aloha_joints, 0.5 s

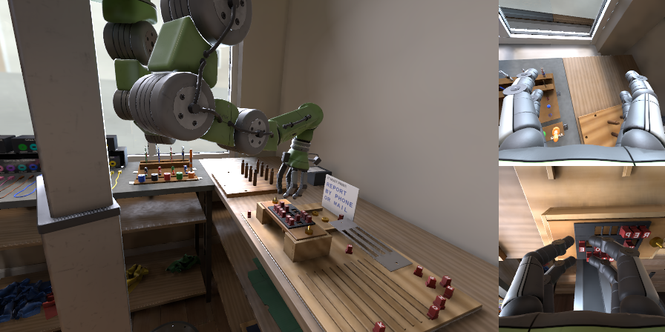R joints -8 -24 85 39 131 140 -114, 442 -125 132, -16 6 -99, -35 -94 -1, 21, tips 18 -19 146, 18 18 147, -18 19 147, -18 -18 146. L joints 42 0 43 98 146 108 -105, 499 573 352, 59 52 -62, 78 -57 26, 126, tips 18 74 147, 18 -74 147, -18 -74 147, -18 74 147. Torso joints 756. Base. Camera -148 -575 425, 65 71 -27, 75 -66 5
[0.734, -0.001, 0.747, 1.707, 2.550, 1.876, -1.841, 1.00, 0.018, 0.074, 0.147, 0.018, -0.074, 0.147, -0.018, -0.074, 0.147, -0.018, 0.074, 0.147, -0.137, -0.420, 1.489, 0.685, 2.294, 2.440, -1.993, 0.16, 0.018, -0.019, 0.146, 0.018, 0.018, 0.147, -0.018, 0.019, 0.147, -0.018, -0.018, 0.146, 0.756, 0.000, 0.000, 0.000]

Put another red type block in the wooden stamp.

[0.736, 0.001, 0.745, 1.704, 2.553, 1.874, -1.841, 1.00, 0.018, 0.074, 0.147, 0.018, -0.074, 0.147, -0.018, -0.074, 0.147, -0.018, 0.074, 0.147, -0.140, -0.417, 1.488, 0.684, 2.294, 2.440, -1.991, 0.17, 0.018, -0.019, 0.146, 0.018, 0.018, 0.146, -0.018, 0.019, 0.146, -0.018, -0.019, 0.146, 0.756, 0.003, -0.070, -0.005]
